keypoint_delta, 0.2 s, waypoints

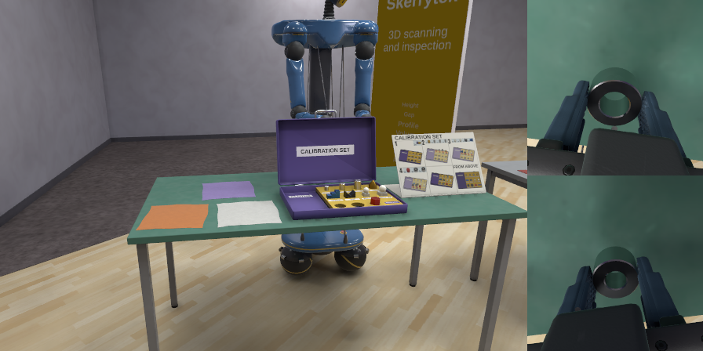R 320 518 1935, 1 100 0, -99 1 -14, 44. L 538 517 1964, 0 100 0, -99 0 -13, 51. Base. Camera 594, 0 29 96, 100 1 0

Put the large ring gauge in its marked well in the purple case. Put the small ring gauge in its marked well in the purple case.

R473479501487500500507499502 L527479510511500502492500499 B500500500
